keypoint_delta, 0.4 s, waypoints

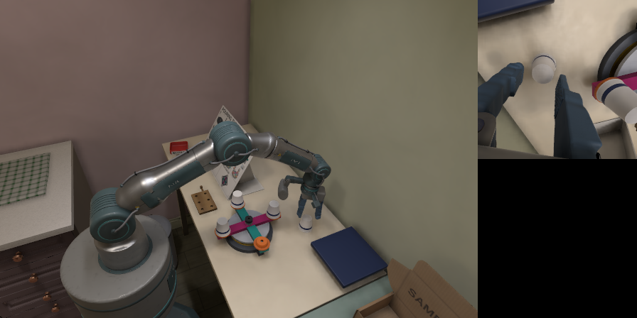R 257 943 863, -11 99 2, -99 -11 11, 57. Base. Camera 1022, 0 61 79, 100 0 0

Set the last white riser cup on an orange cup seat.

R501532496 B500500500
